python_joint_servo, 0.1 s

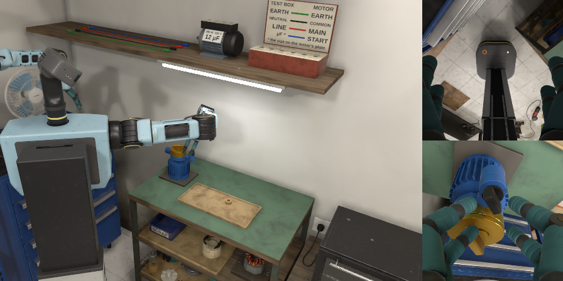R joints 49 94 -62 85 114 -73 -172, 404 -516 182, 13 32 -94, -92 39 0, 32, tips 18 -24 131, 19 24 131, -19 24 131, -19 -25 131. L joints 144 8 -131 80 -31 81 -44, 473 41 416, 0 0 -100, 0 -100 0, 112, tips 19 66 131, 19 -66 131, -19 -66 131, -19 66 131. Torso joints 814. Base. Camera -1115 -223 1038, 86 -23 -46, -24 -97 4
right.servo_j([0.848, 1.639, -1.084, 1.482, 1.997, -1.272, -2.993])
right.gripper.move(0.032)
right.move_thumb(0.018, -0.024, 0.131)
right.move_index(0.019, 0.024, 0.131)
right.move_middle(-0.019, 0.024, 0.131)
right.move_ring(-0.019, -0.025, 0.131)
left.servo_j([2.512, 0.135, -2.294, 1.392, -0.547, 1.406, -0.772])
left.gripper.move(0.112)
left.move_thumb(0.019, 0.066, 0.131)
left.move_index(0.019, -0.066, 0.131)
left.move_middle(-0.019, -0.066, 0.131)
left.move_ring(-0.019, 0.066, 0.131)
torso.move(0.814)
base.move(0.000, 0.000, 0.000)

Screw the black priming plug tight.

right.servo_j([0.848, 1.633, -1.083, 1.480, 1.991, -1.274, -2.992])
right.move_middle(-0.019, 0.023, 0.131)
right.move_ring(-0.019, -0.023, 0.131)
left.servo_j([2.510, 0.135, -2.295, 1.389, -0.547, 1.407, -0.774])
